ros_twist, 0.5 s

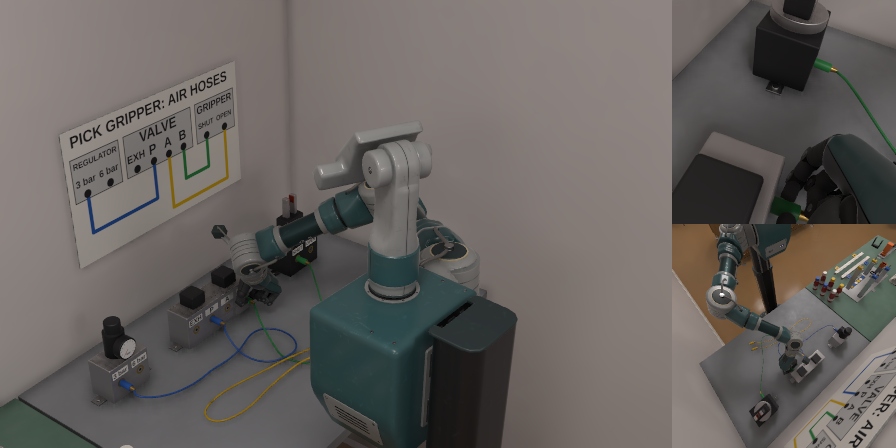R 653 -262 30, 34 20 -92, 3 -98 -20, 0, tips 15 37 105, 19 59 108, 7 45 63, -10 43 56, -22 42 51. Base. Camera -621 904 1224, 57 -66 -50, -76 -66 0

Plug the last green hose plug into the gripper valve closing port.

twist: {linear: {x: 0.000, y: 0.000, z: 0.000}, angular: {x: 0.00, y: 0.00, z: 0.00}}
gripper: {position: 0.006}
thumb: {thumb_x: -0.006, thumb_y: -0.042, thumb_z: 0.020}
index: {index_x: -0.007, index_y: 0.041, index_z: 0.019}
middle: {middle_x: 0.000, middle_y: 0.000, middle_z: 0.000}
ring: {ring_x: 0.000, ring_y: 0.000, ring_z: 0.000}
little: {little_x: 0.000, little_y: 0.000, little_z: 0.000}
cmd_vel: {linear: {x: 0.000, y: 0.000}, angular: {z: 0.000}}
